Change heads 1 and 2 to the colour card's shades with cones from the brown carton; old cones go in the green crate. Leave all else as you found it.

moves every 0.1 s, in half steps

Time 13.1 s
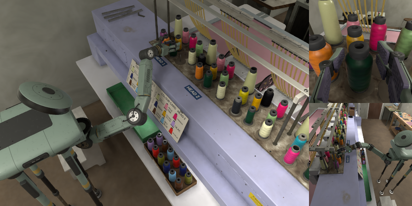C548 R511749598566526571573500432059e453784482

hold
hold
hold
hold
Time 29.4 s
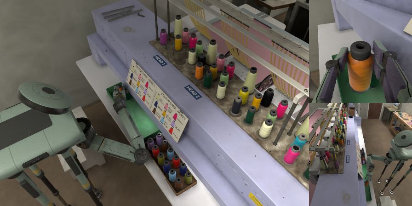C548 R409839595485525596599500515044e450858459

R498582502
R500574500
R500568500
R500560500
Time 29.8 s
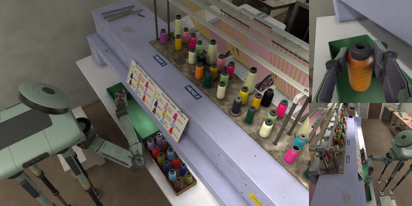C548 R409856595484525595599500516044e444867454

R500546500
R500530500498500500511
R500514500
hold
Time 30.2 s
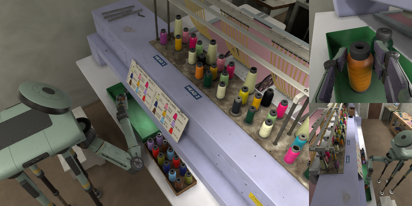C548 R409863595484526595599500517052e441870452

hold
R500500500
hold
hold
R502482491e511482494
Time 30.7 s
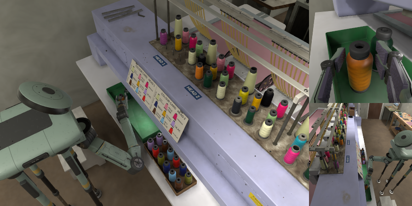C548 R409863595484526595599500516055e441870452

R503462483
R505438476
R509418476
R512400481500502500500e533440503
